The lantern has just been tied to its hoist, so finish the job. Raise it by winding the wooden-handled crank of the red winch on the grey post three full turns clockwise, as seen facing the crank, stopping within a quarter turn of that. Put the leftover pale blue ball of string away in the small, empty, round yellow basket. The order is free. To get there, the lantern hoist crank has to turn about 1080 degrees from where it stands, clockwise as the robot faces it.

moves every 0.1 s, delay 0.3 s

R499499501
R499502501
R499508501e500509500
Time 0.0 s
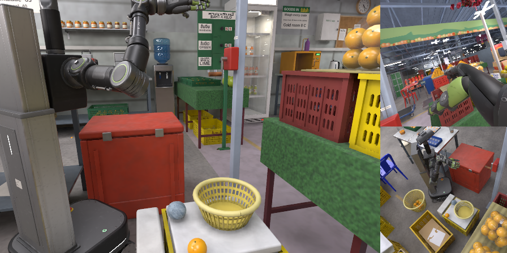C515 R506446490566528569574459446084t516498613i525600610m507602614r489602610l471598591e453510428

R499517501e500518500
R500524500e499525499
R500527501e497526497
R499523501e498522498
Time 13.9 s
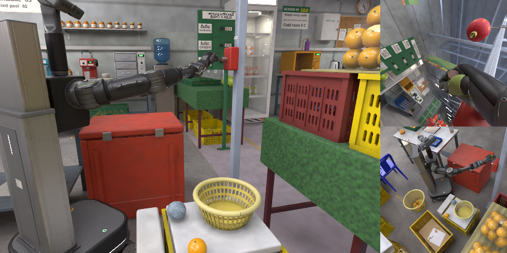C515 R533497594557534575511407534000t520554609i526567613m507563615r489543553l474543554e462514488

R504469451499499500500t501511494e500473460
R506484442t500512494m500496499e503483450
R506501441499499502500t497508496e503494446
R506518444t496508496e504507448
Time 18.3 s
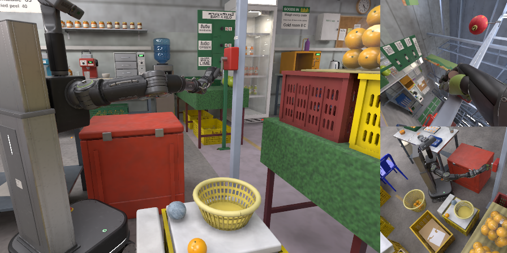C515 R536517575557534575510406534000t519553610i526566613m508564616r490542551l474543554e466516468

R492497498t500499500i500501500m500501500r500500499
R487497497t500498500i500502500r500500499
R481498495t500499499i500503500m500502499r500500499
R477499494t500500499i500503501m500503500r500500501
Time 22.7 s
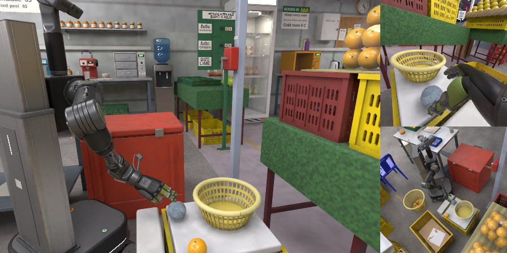C515 R474627454550579535573484433084t516498613i526600609m507602614r488546563l474544558e425536409

R501500501
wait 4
Rt500498499i500503499m500501499r500500501
Rt500493498i499508496m500505497r499500513l500500505
Rt500488496i499512493m500510494r498517535l499505522
Rt500487495i499513492m499512493r498547541l496531535
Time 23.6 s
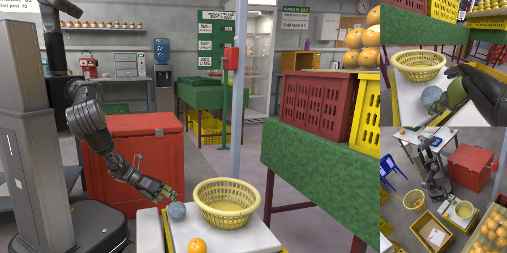C515 R475627454550579535573484433084t516498613i526600609m507602614r488546564l474544558e425536409

Rt500490495i500508494m499510493r500565524l492560521
Rr502551504l494560500
Rm500503498l498535490
Rr502512494l501512492
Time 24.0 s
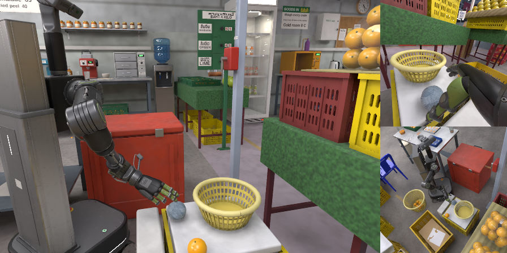C515 R475627454550579535573484433084t516486609i525613602m507613608r486573606l471558590e425536409

R500501501t500503500i500497502m500498502r501503499l502501500
R504508502t500505501i500495504m500495504r500500501
R509517503500501500500t500505501
R514529505500502500500t500504501i500499500m500499500r500498502
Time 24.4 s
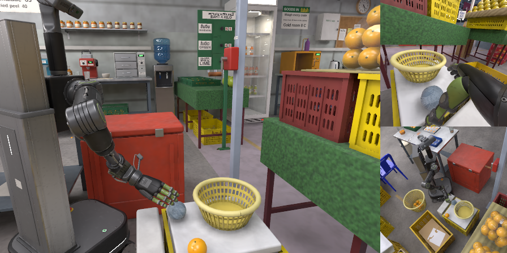C515 R475627454550579535573484433084t516483607i525615600m506617605r488612603l467607584e425536409

R517535507500502500500t500510503i500496502m500497501e505535513
R518534509500502500500t500501500i500499500m500499500e501536514
R515529508i500499501m500499501
R512522508t500496499
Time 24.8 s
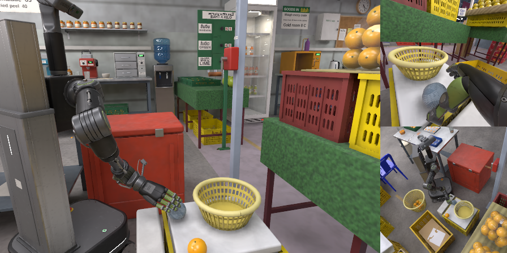C515 R478634455550579535572484432084t516488608i525611604m506613608r489612604l469606585e427542411

R509515506
R505508503
R501502501
hold
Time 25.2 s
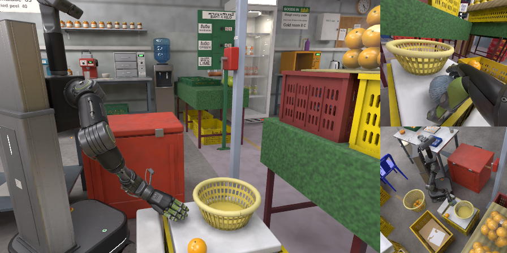C515 R485647458551579534570484431084t516490608i525609604m506612609r489611604l469606585e428555416

hold
hold
hold
hold
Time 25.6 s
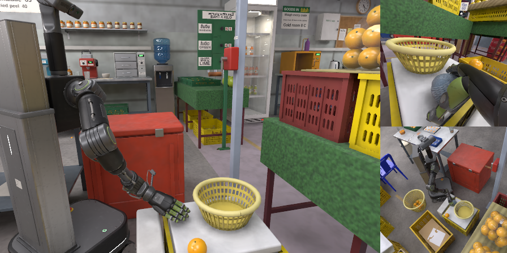C515 R486648459551579534570484431084t516489608i525609604m506612609r489611604l469606585e428557418

R500500499
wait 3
Rt502504502i501497502m500494502r500497502l500498502
Rt501506503i502497502m501492502r500492503
Rt499507503i503497502m501492502r500492503l499497502
Rt497511503i502497502m501492502r500492503l500496503
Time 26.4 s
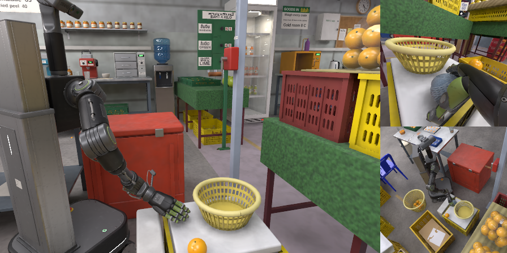C515 R486648458551579534570484431084t516489608i525609604m506612609r489611604l469606585e428556417

Rt496518504i501497502m500493502r500492502
Rt498517503i500497501m500493501r500492502
Rt500514502i500497501m500493501r500492502l501498502
Rt501512501i500497501m500494501r500492501
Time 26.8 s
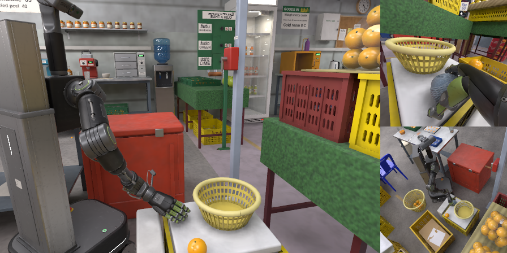C515 R486648458551579534570484431084t516496612i528606607m507602611r489603608l468602588e428556417

Rt501516500i500497501m500494501r500492501l501497502
Rt501518500i499497502r500492501l501495503
Rt501518500i499497502r500492501l501495503
Rt500518499i499497501
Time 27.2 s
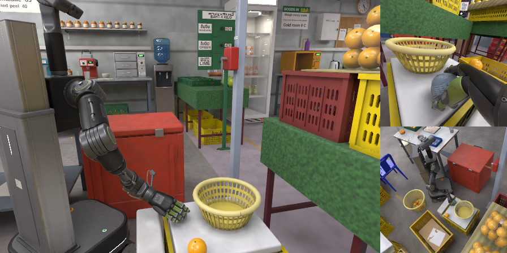C515 R486648458551579534570484431073t514511615i528602608m507598612r489593610l469599590e428557417

Ri500497501l501496502
R500496501t498516499i500497501l501496502
R500490501
R501481500t503514500l501495502
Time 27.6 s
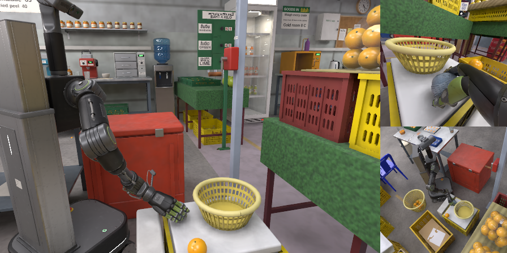C515 R486648458551579534570484431068t515515616i527599610m507598613r488591611l470594593e428557417

R501473500t505514500
R502465501e505473490
R502457501t501513499e501468488
R504451501t497512499e497464487
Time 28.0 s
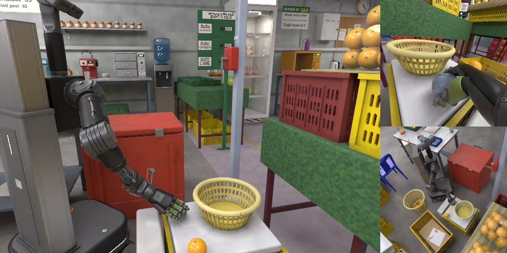C515 R486645458551579534570484431065t513516616i527598610m507597613r488590611l471589595e429553416

R509446502500500500500t494513498i500497501e491464487
R521451503500501501500e490472490
R535461504500502502500
R547473505500503503500
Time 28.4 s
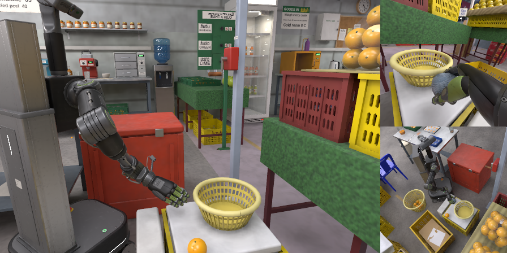C515 R487631458550580534570485431063t517518616i527599610m507596613r488589611l472587596e430541412

R553487505500503504500
R556497506500503504500
R557502506500503504500
R555502506500503504500
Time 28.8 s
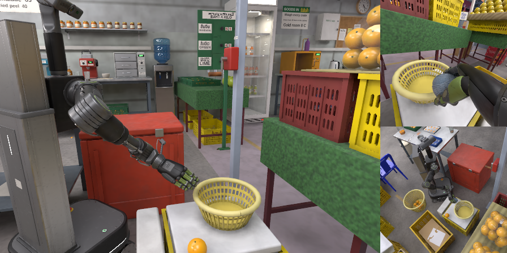C515 R499613460548581533569487429061t511519615i527597611m507596613r488589611l472586596e429533410

R552501505500503504500
R547501505500503504500
R540501504500502504500t508510500
R532500503500502503500t510511500m500495501
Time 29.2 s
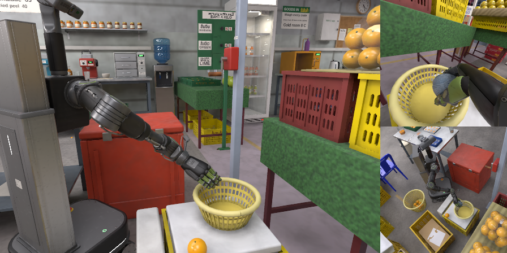C515 R519613461545584532567492427060t511520615i527597611m507595613r488589611l472586596e442534417

R523500501t510511500
R514499501499501500500t503511499
R506499500t495512498m501496500
R501499500t487513497i500497501
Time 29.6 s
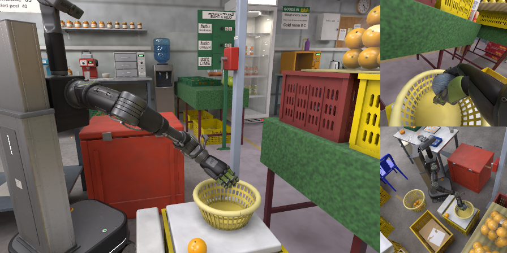C515 R538614463540586531565497424059t517521616i527597611m507595613r489588611l472586596e452533428

hold
Rt503511499
Rt513511500i500499500r500494500
Rt515511499r500493500
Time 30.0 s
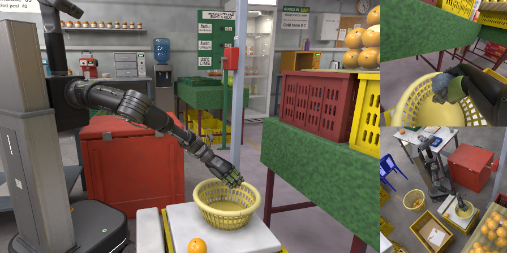C515 R542614463540586530565496424058t517522616i527597611m507595614r488587611l472586596e455532431

Rt511512499
R499499500t500513498m500496500
Rt491514498
hold
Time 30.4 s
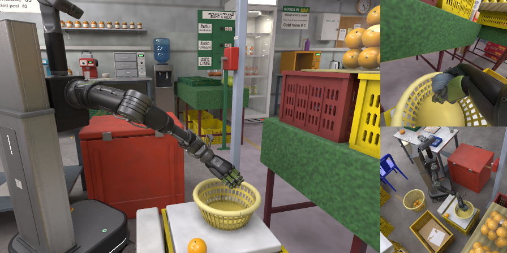C515 R542614464541586530565496424057t521522616i528596611m507594613r488586611l472586596e455532431

R499499500
R499499500500500501500t500514498i500497501
R499500500t503514498r500495500
R500507500500500500500i500498500
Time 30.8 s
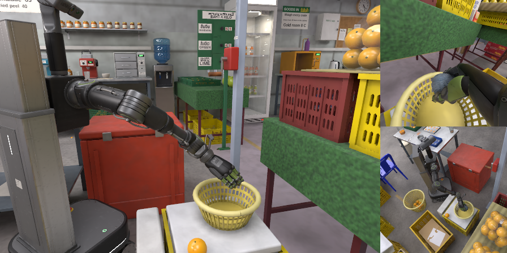C515 R542614463541586530565496424056t517522616i527595611m507593613r488586611l472586596e455532431

R499518500t503514498m500496500r500494500
R499530500i499498500
R499537500m500495500r500494500
R500539500
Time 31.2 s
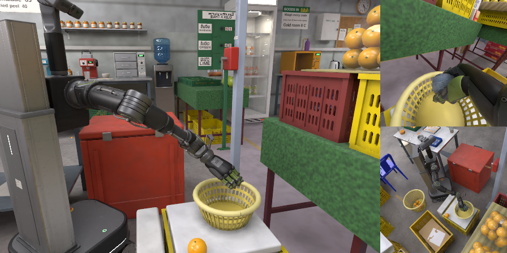C515 R542615463540587530565497424055t517523616i527595611m507593613r488586611l472586596e455532432

R500537500
R499533500
R499529500
R499523500
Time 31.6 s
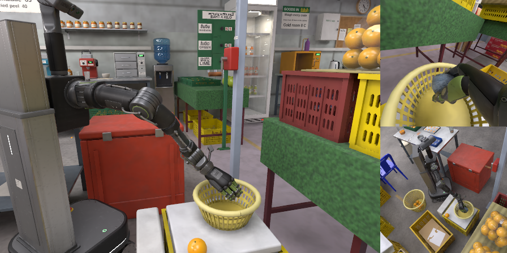C515 R542629463540586530565496424054t519523616i527594612m507592613r487585611l472586596e463532446

R499518501
R499513500
R499509500
hold
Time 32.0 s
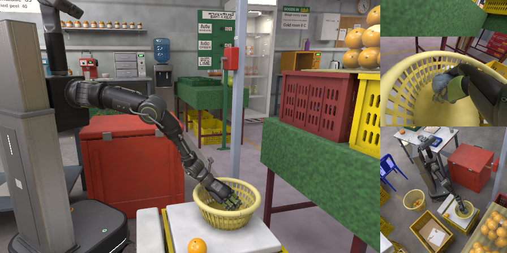C515 R542642463540586530565497424054t519523616i526594612m507592613r487584611l472586596e464540459

R499501500
hold
hold
hold
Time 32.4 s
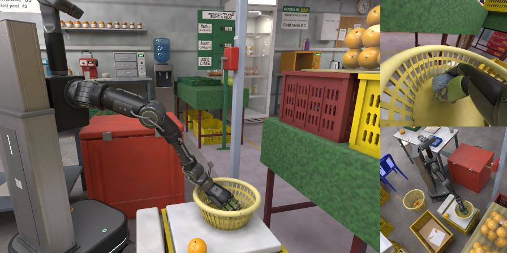C515 R542646463540586530565496424054t519523616i526594612m507592613r487584611l472586596e464545462

R499499500t500507499m500498500r500498500
Rt500499500i500501500m500499500r500499500
R500498500m500501500r500501500l500501500
R500497500t500499500i500503499m500502500r500502500l500502499
R499496500t500499500i500503499m500503500r500503500l500503499
R499495500t500498499i500503499m500503500r500503500l500503499
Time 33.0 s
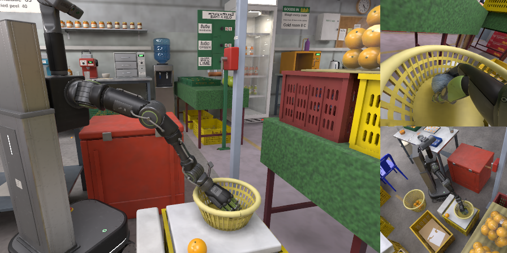C515 R542646463540587530565496424055t519521616i526594612m507592613r487585611l472586596e464545462

R500492500t499494497i500508497m500507500r500507500l500506497
R500487500t498486496i499513494m500511499r501511501l500507497
R500480500t498477496i499517491m500515496r501514498l498511494
R500474500t498479498i499516491m500514493r501513496l497513492
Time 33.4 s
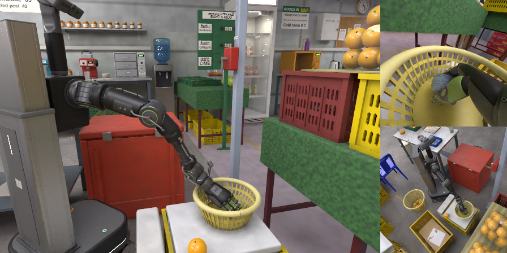C515 R542645463540587530565496424060t519519616i526595611m507596613r487588611l472589595e464544461

R500467500t499483497i500512493m500510494r501512494l497514490
R499460500t500492497i500508494m500507495r500510495
R496454500501500499500i500506495r500507496l499506495
R492452501502500498500t500499499i500505495r500504498e471501436
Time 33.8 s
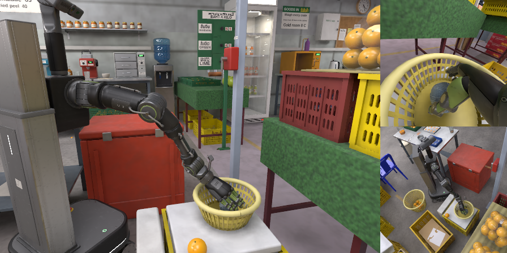C515 R542637463540587530564496424084t516497612i525610605m507612609r488602610l470599590e465537456

R485453502503499497500i500504496m500499501r500502499l500501500e463512440
R481453502504499495500m500498502r500502499l500499500
R479460502505500493500i500500499m500496503r500502499l500498501
R479468501505500492500i500496502m500496503l501498502
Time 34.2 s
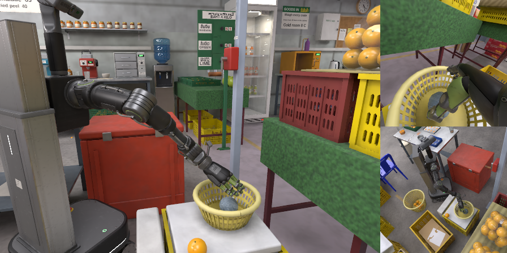C515 R540619464541586531564496423084t516491610i525615602m507617605r489608607l469606585e458532436

R482478501504500494500i500494503m500495503
R487484501503500496500i500494503m500495502
R493492500502500498500i500495503m500496502
Ri500496503
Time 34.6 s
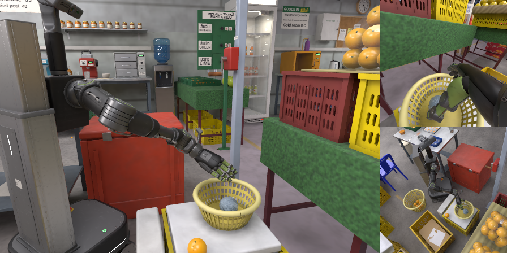C515 R532605465548580536564495424084t516491610i525615601m507613608r489610606l469605586e444536420

R499499500i500496502
hold
Ri500499501
hold
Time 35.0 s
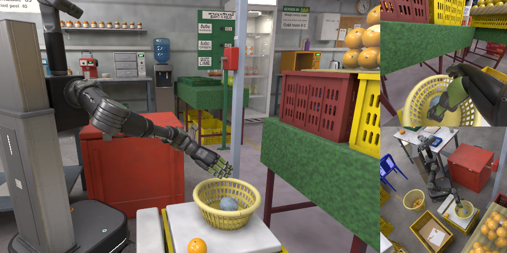C515 R529602465550578538564496423084t516492610i525608605m507608611r489610606l469604587e440537416

hold
hold
hold
hold
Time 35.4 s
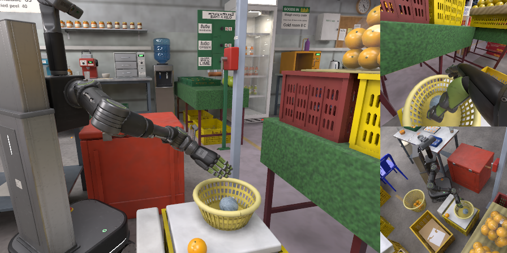C515 R529602465550578538564496423084t516492610i525607606m507608611r489610606l469604587e439537416

hold
hold
hold
hold
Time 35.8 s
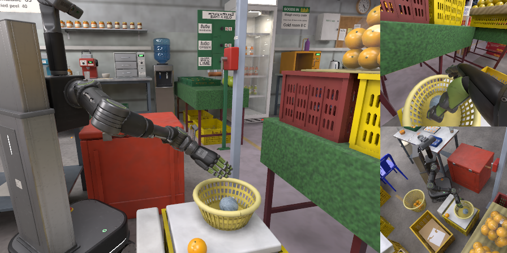C515 R529602465550578538564496423084t516491610i525607606m507608611r489610606l469604587e439537416

done
